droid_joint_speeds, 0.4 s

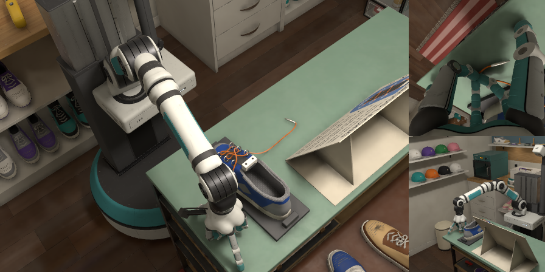R joints 12 39 63 1 76 -98, 712 -136 13, 4 1 -100, 8 100 1, 0, tips 0 -8 133, 96 -32 141, 6 4 135, -6 4 135, -100 -33 140. Torso joints 454. Base. Camera 1087 -420 1114, -48 33 -81, 66 75 -8

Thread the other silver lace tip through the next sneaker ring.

[0.00, 0.00, -0.01, 0.00, 0.00, 0.00, 0.90, 0.000, -0.013, 0.005, 0.024, -0.010, -0.022, 0.009, 0.013, 0.001, -0.010, 0.013, 0.001, -0.016, -0.006, -0.015, 0.000, 0.000, 0.000, 0.000]
